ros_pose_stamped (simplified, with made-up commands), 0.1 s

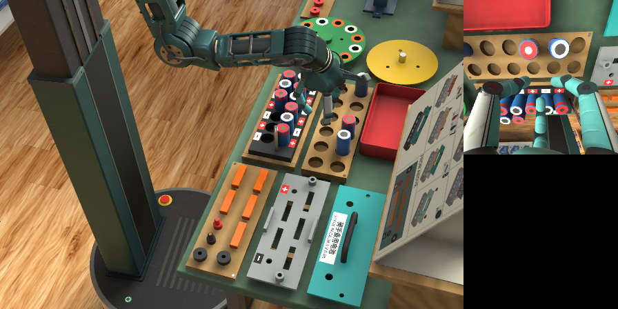R 457 32 102, 0 1 -100, -62 -78 0, 41, tips 0 -29 153, 25 14 152, -25 15 153. Base. Camera 563 -1014 1114, -21 64 -74, 97 22 -8
pose: {position: {x: 0.4571, y: 0.0322, z: 0.1024}, orientation: {x: -0.944, y: 0.330, z: 0.001, w: 0.002}}
gripper: {position: 0.0415}
thumb: {thumb_x: 0.0000, thumb_y: -0.0290, thumb_z: 0.1526}
index: {index_x: 0.0250, index_y: 0.0144, index_z: 0.1521}
middle: {middle_x: -0.0253, middle_y: 0.0146, middle_z: 0.1528}
base: {forward: 0.0000, left: 0.0000, turn_left: 0.000}

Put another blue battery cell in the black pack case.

pose: {position: {x: 0.4963, y: 0.0044, z: 0.1013}, orientation: {x: -0.951, y: 0.309, z: -0.002, w: -0.001}}
gripper: {position: 0.0412}
index: {index_x: 0.0250, index_y: 0.0148, index_z: 0.1521}
middle: {middle_x: -0.0253, middle_y: 0.0144, middle_z: 0.1528}
